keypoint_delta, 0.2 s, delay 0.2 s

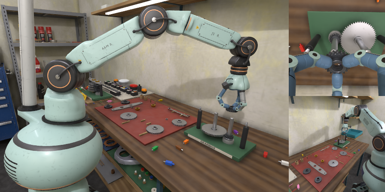R 369 269 678, 0 100 0, -15 0 99, 21, tips 0 -17 131, 17 9 132, -16 10 131. Base. Camera 1246, 0 30 95, 100 -1 0

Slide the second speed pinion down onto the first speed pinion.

R503505497500500513505500484t500522481i468485466m528481468 B500500500
